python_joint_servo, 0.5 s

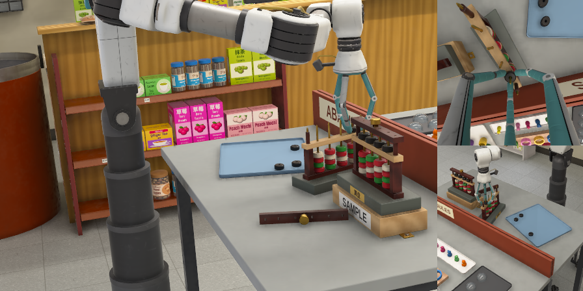R joints 73 33 -81 100 75 -92 17, 587 -111 986, 0 0 -100, 67 74 0, 23, tips 0 -17 199, 15 9 200, -16 10 200. Torso joints 486. Base. Camera -76 -1769 1468, 18 95 -28, 98 -20 -8
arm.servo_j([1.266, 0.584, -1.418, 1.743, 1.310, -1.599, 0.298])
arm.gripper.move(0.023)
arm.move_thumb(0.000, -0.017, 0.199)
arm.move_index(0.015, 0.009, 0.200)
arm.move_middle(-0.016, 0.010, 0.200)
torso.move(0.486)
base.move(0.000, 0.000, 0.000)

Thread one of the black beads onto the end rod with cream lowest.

arm.servo_j([1.281, 0.586, -1.406, 1.753, 1.326, -1.618, 0.303])
arm.gripper.move(0.033)
arm.move_thumb(0.000, -0.023, 0.199)
arm.move_index(0.022, 0.013, 0.200)
arm.move_middle(-0.022, 0.013, 0.200)
